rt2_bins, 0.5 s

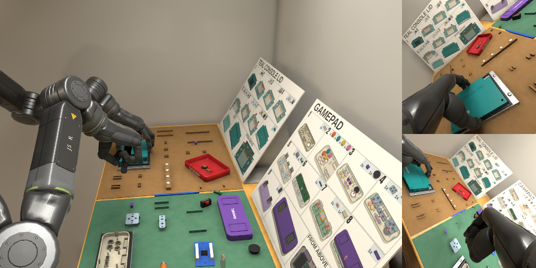R 376 -148 131, 0 0 -100, 98 22 0, 0, tips 21 44 80, 17 47 124, 6 43 74, -10 40 66, -22 38 60. L 456 160 27, 3 2 -100, -97 24 -2, 79, tips 15 0 125, 24 -93 126, 6 -93 125, -10 -43 56, -22 -42 50. Base. Camera 279 -889 538, 33 85 -41, 93 -36 -1

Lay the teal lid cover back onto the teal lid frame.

0 128 128 128 128 128 128 255 128 128 128 128 128 128 128 128 128 128 128 128 128 128 128 128 128 127 128 128 128 85 128 131 129 128 127 128 128 127 128 128 128 128 128 128 128 128 128 128
